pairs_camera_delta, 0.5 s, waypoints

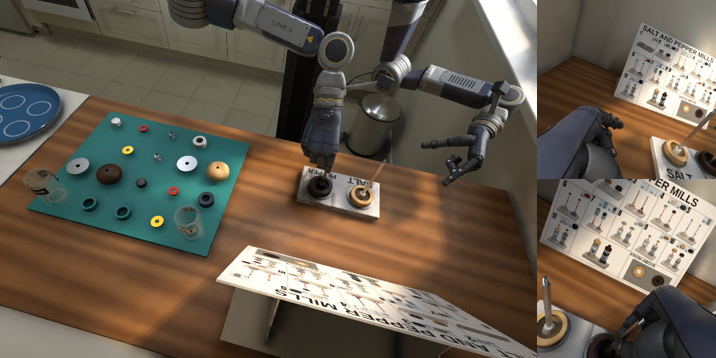R 137 -30 637, 13 60 79, -30 79 -54, 0, tips 16 38 124, 16 54 126, 7 45 63, -10 43 56, -22 42 51. L 419 -40 692, -89 33 30, -11 -82 57, 72, tips 15 12 123, 15 -106 124, 6 -44 74, -10 -40 66, -22 -39 59. Base. Camera 1463, 7 -57 -82

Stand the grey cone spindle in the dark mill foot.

R: position x=+3 y=-2 z=+2 rotation rx=-1.8 ry=-0.3 rz=-0.1 thumb thumb_x=+1 thumb_y=+7 thumb_z=-2 index index_x=+1 index_y=-8 index_z=-3 middle middle_x=+0 middle_y=+0 middle_z=+0 ring ring_x=+0 ring_y=-1 ring_z=+0 little little_x=+1 little_y=-1 little_z=+1 | L: position x=-1 y=+0 z=+0 rotation rx=+0.5 ry=+0.8 rz=-0.4 grip=-1 thumb thumb_x=+0 thumb_y=+0 thumb_z=+0 index index_x=+0 index_y=+0 index_z=+0 middle middle_x=+0 middle_y=+0 middle_z=+0 ring ring_x=+0 ring_y=+0 ring_z=+0 little little_x=+0 little_y=+0 little_z=+1 | base forward=+0 left=+0 turn_left=+0.0
